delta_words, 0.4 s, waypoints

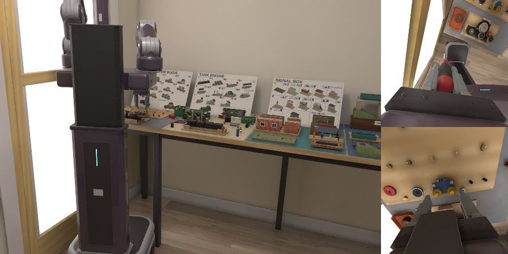R -301 446 2154, 0 100 -1, 93 -1 -37, 68. L -602 149 1946, 0 100 -1, 98 0 -22, 30. Base. Camera 507, 1 26 97, 100 -3 0

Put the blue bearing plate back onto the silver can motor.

R down 28 away 2 tipaway 1 L right 0 close 9 B500500500
